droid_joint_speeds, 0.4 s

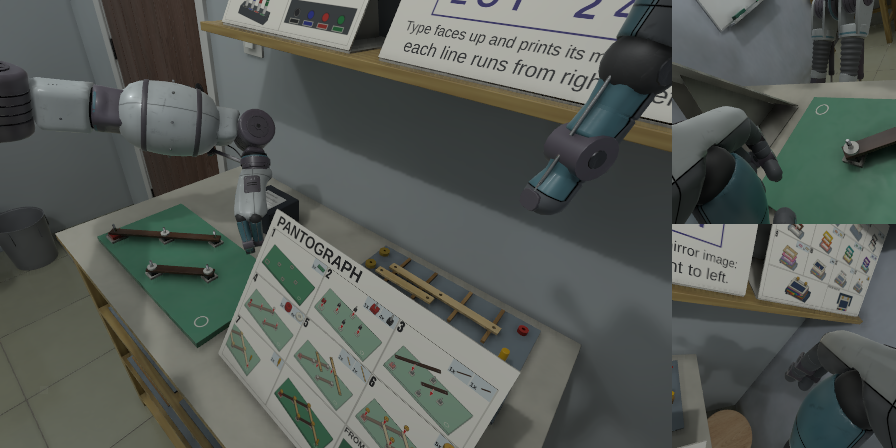R joints 149 38 -81 117 -92 115 -78, 590 -99 521, 0 -1 -100, 87 -50 0, 119, tips 21 -14 152, 30 130 154, 6 130 155. L joints 114 78 -100 92 127 -85 -105, 564 500 78, -1 -3 -100, 39 92 -3, 18, tips 24 -31 134, 25 -85 135, 9 -54 93. Torso joints 433. Base. Camera 334 -136 609, 48 66 -58, 83 -56 6

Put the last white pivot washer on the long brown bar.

[0.00, 0.00, 0.00, 0.00, 0.00, 0.00, 0.00, 0.00, 0.000, 0.000, 0.000, 0.000, 0.000, 0.000, 0.000, 0.000, 0.000, -0.06, -0.48, 0.06, -0.24, 0.04, 0.14, 0.19, 0.85, 0.000, 0.000, 0.000, 0.000, 0.000, 0.000, 0.000, 0.000, 0.000, 0.002, 0.000, 0.000, 0.000]
